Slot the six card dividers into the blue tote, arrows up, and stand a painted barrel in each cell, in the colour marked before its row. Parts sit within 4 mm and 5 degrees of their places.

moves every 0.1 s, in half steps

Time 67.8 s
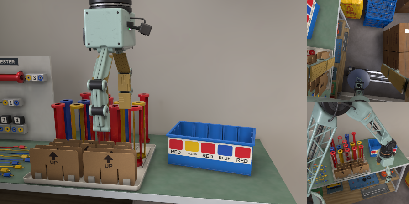C512 R477544413500600500484500401176e402368412

hold
B500501504
B500503514
B500505528
B500508542
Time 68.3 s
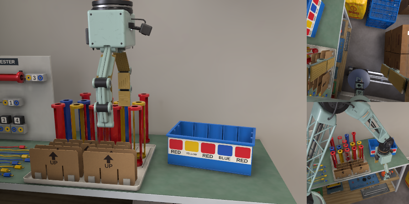C512 R477544423500600500490500401176e402368416

B501510554
B501513564
B501514572
B502515576
B504515578
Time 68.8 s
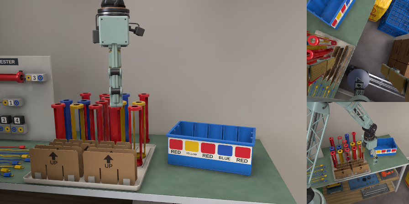C512 R470544470500600499514499401176e399368443

B505515577
B504513573
B504512567
B505510558
B505508546
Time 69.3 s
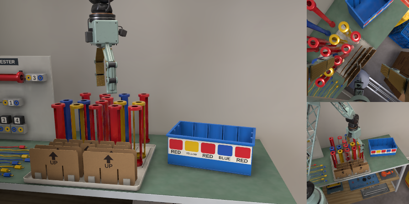C512 R456544510501600499536499407176e392368472

B503505533
B501503518
hold
hold
hold
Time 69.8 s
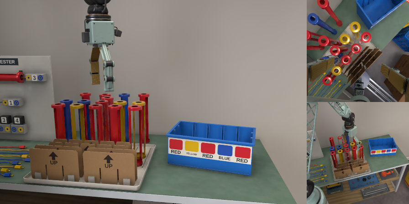C512 R451544520500600500542499409176e389368478

hold
hold
R495502496499504502460
R490506493500510503460
R481510488499518504460
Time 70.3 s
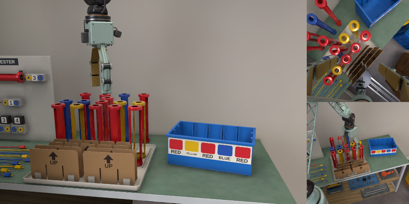C512 R449545519499600500537500407156e389368477

R473514482500524507460
R464518478499530512460
R462520474499534512460
R464522475499534512460
R463522476499534512460
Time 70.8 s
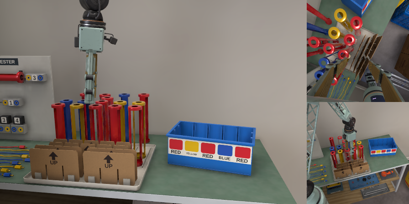C512 R440550513490600500510501400084e391369476

R465526476499534512460
R467534477499532512460
R470546480498526509461
R478562486498520509500
R486578492498512506500
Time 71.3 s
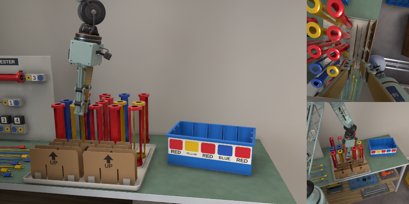C512 R433560508483599503486500401023e399373477

R495588496
R498582499
R498564499
R500540500
R500524500
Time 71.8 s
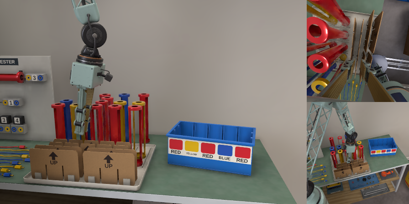C512 R432579508482598502485499401023e412385485

R500510500
R500506500501500498500
R500502500
hold
hold
hold
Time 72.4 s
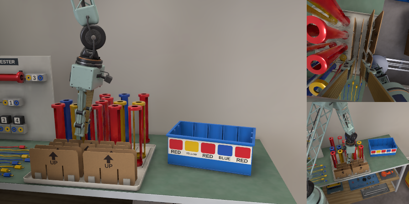C512 R432580508482598503484500401023e413385485

R500512500
R502526501
R502542501
R502550501
R500552500
